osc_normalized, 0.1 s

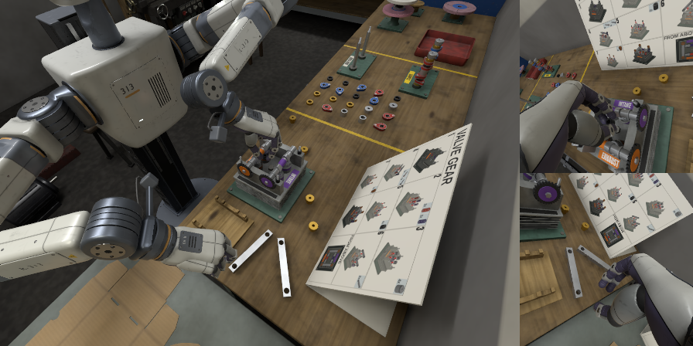R 559 -214 136, 0 -1 -100, 76 65 -1, 24, tips 15 28 124, 23 66 125, 6 67 125, -10 40 66, -21 39 60. L 503 45 181, 1 0 -100, -70 -71 -1, 5, tips 15 -37 125, 24 -57 126, 7 -57 125, -10 -41 61, -21 -40 55. Camera 766 -271 657, -40 44 -80, 80 60 -6

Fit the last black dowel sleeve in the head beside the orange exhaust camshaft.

[0.000, 0.000, 0.000, 0.000, 0.000, 0.000, 0.50, 0.000, 0.000, 0.000, 0.000, 0.000, 0.000, 0.000, 0.000, 0.000, 0.000, 0.000, 0.000, 0.000, 0.000, 0.000, -0.103, -0.033, -0.012, 0.000, 0.000, 0.000, 1.00, 0.000, 0.000, 0.000, 0.000, 0.000, 0.000, 0.000, 0.000, 0.000, 0.000, 0.000, 0.000, 0.000, 0.000, 0.000]
